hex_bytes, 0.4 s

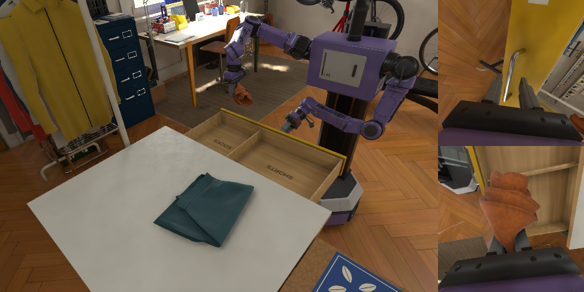R 45 612 1227, 0 100 -2, -66 -2 -75, 19. L 295 844 1201, -71 52 -48, -35 -85 -40, 36. Base. Camera 1567, -3 60 80, 100 5 0

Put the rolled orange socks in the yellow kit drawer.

73E93FA1D6D88D480DDB48A2A8269CA2A7C377577C800800800
